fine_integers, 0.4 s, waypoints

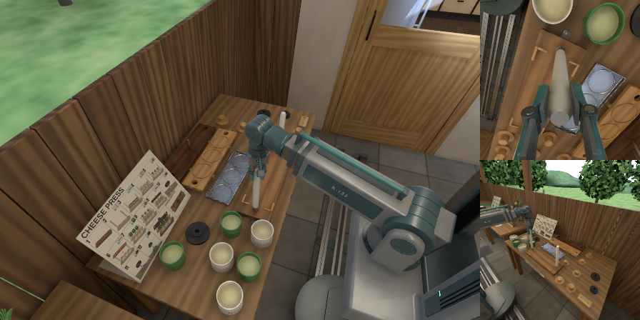R 505 -132 269, -1 0 -100, 90 44 -1, 25. Base. Camera 328 480 1030, 25 -64 -73, -93 -36 -1
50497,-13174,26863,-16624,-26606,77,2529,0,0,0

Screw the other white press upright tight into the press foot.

50540,-13090,26773,-27170,-15663,40,30,0,1,0
